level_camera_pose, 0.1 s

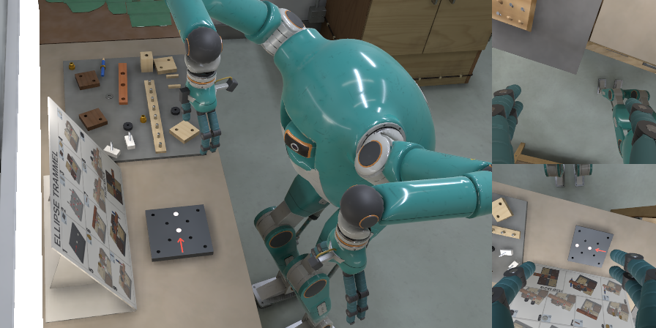R -7 1075 1089, -1 100 -2, 47 -1 -88, 94, tips 0 -58 146, 12 53 147, -12 53 147. L 274 1101 729, 0 100 0, -46 0 89, 126, tips 0 75 145, 12 -74 147, -12 -74 147. Base. Camera 1339, 7 73 68, 100 -9 0
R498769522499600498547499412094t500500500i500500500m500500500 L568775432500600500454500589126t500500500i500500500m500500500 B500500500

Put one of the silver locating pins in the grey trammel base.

R496772526498600496548498412077t500507500i500487500m500487500
